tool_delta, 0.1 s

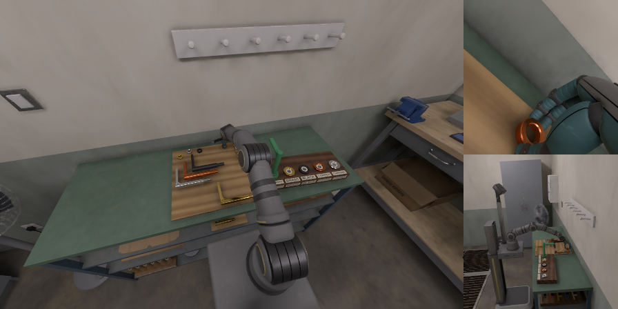R -47 667 695, 0 100 0, -15 0 99, 27, tips 13 16 104, 18 56 105, 3 55 106. Base. Camera 688, 0 73 68, 100 0 0

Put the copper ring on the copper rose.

R500500501500500500483t501519496i499489497m501495498 B500500500
